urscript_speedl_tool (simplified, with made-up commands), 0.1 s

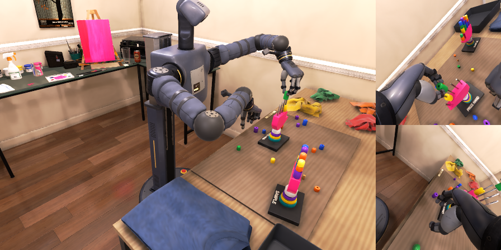R 295 564 971, 3 100 4, 65 -6 76, 52, tips 15 13 124, 24 80 125, 6 80 126, -10 40 66, -22 39 60. L 459 399 981, 0 100 -7, -45 7 89, 14, tips 16 -32 124, 24 -61 125, 6 -62 125, -10 -42 56, -22 -42 51. Base. Camera 1458, 1 51 86, 100 -1 0

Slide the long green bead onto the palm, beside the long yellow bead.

right: speedl(in_tool([0.000, 0.000, 0.000, 0.00, 0.00, 0.00]), a=5)
right: rq_move(115)
right: set_thumb([0.000, 0.000, 0.000])
right: set_index([0.000, 0.000, 0.000])
right: set_middle([0.000, 0.000, 0.000])
right: set_ring([0.000, 0.000, 0.000])
right: set_little([0.000, 0.000, 0.000])
left: speedl(in_tool([-0.004, 0.004, 0.067, 0.00, 0.00, 0.00]), a=5)
left: rq_move(254)
left: set_thumb([0.000, 0.000, 0.000])
left: set_index([0.000, 0.000, 0.000])
left: set_middle([0.000, 0.000, 0.000])
left: set_ring([0.000, 0.000, 0.000])
left: set_little([0.000, 0.000, 0.000])
set_base([0.000, 0.000, 0.00])
